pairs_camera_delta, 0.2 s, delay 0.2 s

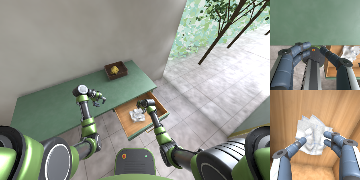R 60 208 935, 0 62 79, 73 54 -42, 43, tips 0 -31 146, 12 30 147, -12 30 147. L -307 122 811, 0 62 79, 91 -33 26, 23, tips 0 21 145, 12 -19 147, -12 -19 147. Base. Head 0 52. Camera 1636, 0 -61 -79

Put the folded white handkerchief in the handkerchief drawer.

R: position x=-1 y=+3 z=+12 rotation rx=+0.1 ry=+0.9 rz=+1.1 thumb thumb_x=+0 thumb_y=+0 thumb_z=+0 index index_x=+0 index_y=+0 index_z=+0 middle middle_x=+0 middle_y=+0 middle_z=+0 | L: position x=+0 y=+0 z=+0 thumb thumb_x=+0 thumb_y=+1 thumb_z=+0 index index_x=+0 index_y=+0 index_z=+0 middle middle_x=+0 middle_y=+0 middle_z=+0 | base forward=+0 left=+0 turn_left=+0.0
